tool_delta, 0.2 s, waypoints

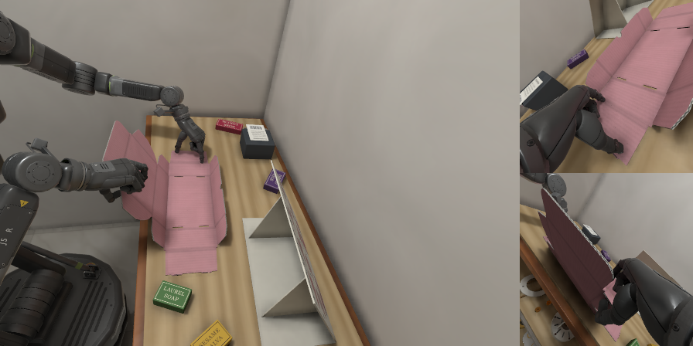R -220 544 497, 26 94 23, 71 -35 61, 24, tips 17 19 106, 16 74 108, 6 44 75, -10 40 66, -22 39 60. L -137 689 841, -6 99 -16, -94 0 35, 63, tips 15 7 124, 15 -99 125, 6 -44 74, -10 -41 66, -21 -39 60. Base. Camera 716, 12 65 75, 98 -19 0

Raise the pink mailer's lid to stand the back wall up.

R500501501500500500499t500500500i500500500m500500500r500500500l500499499 L499503513500500501485t498493501i498501500m500500500r500500500l500500500 B500500500
